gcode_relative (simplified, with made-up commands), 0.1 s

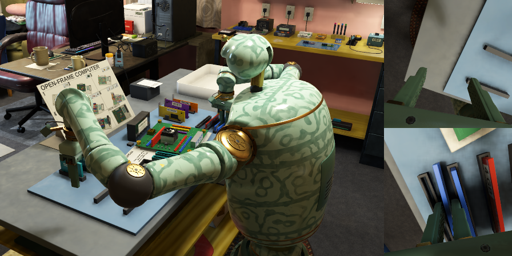R 359 -355 861, -1 0 -100, 100 -9 -1, 13. L 442 421 1003, 0 0 -100, 17 -99 0, 63. Base. Camera -240 1085 1595, 42 -80 -44, -88 -47 2

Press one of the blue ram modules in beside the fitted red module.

G4 P0
